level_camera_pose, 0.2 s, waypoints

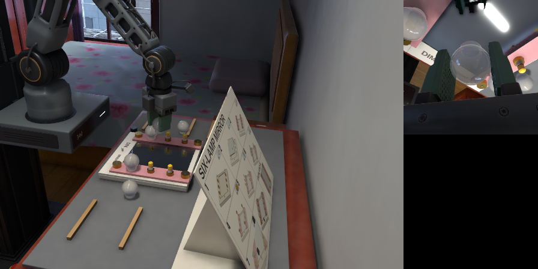R -99 470 934, 0 100 1, 69 1 -73, 40. Base. Camera 599, 3 47 88, 100 -6 0
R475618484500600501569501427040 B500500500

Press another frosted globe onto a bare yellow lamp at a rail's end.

R480618469499600500555501417031
